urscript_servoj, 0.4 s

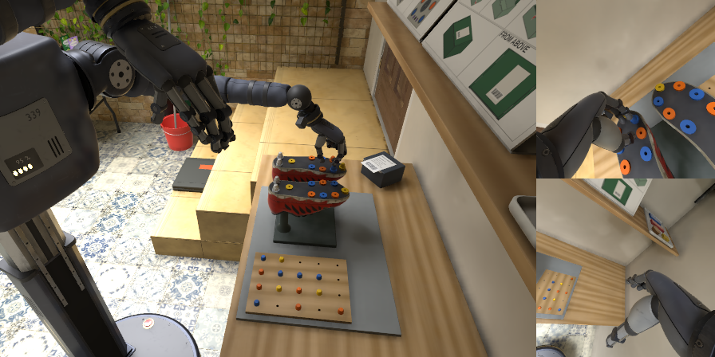R joints 120 10 -78 101 -95 102 -91, 437 55 613, 0 0 -100, 100 0 0, 96, tips 15 -12 123, 21 106 124, 4 106 125, -13 107 122, -28 104 102. L joints -2 63 8 82 58 -54 8, 491 610 230, 1 0 -100, -96 -29 -1, 21, tips 15 -29 124, 24 -64 125, 7 -65 125, -10 -41 64, -22 -40 56. Torso joints 875. Base. Camera 718 -269 843, -35 71 -61, 89 45 0
servoj([2.0914, 0.1764, -1.3533, 1.7555, -1.6576, 1.7840, -1.5857]) # right
rq_move(0) # right
set_thumb([0.015, -0.012, 0.123]) # right
set_index([0.021, 0.106, 0.124]) # right
set_middle([0.004, 0.106, 0.125]) # right
set_ring([-0.013, 0.107, 0.122]) # right
set_little([-0.028, 0.104, 0.102]) # right
servoj([-0.0429, 1.1024, 0.1367, 1.4378, 1.0146, -0.9403, 0.1387]) # left
rq_move(199) # left
set_thumb([0.015, -0.029, 0.124]) # left
set_index([0.024, -0.064, 0.125]) # left
set_middle([0.007, -0.065, 0.125]) # left
set_ring([-0.010, -0.041, 0.064]) # left
set_little([-0.022, -0.040, 0.056]) # left
set_torso([0.875])
set_base([0.000, 0.000, 0.0000])

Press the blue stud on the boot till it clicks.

servoj([2.0902, 0.1768, -1.3543, 1.7577, -1.6589, 1.7831, -1.5840]) # right
servoj([-0.0003, 1.0619, 0.0854, 1.3719, 1.0020, -0.9017, 0.0984]) # left
rq_move(198) # left
set_thumb([0.015, -0.028, 0.124]) # left
set_index([0.024, -0.065, 0.125]) # left
set_ring([-0.010, -0.040, 0.066]) # left
set_little([-0.022, -0.040, 0.059]) # left
set_base([0.000, 0.000, 0.0001])
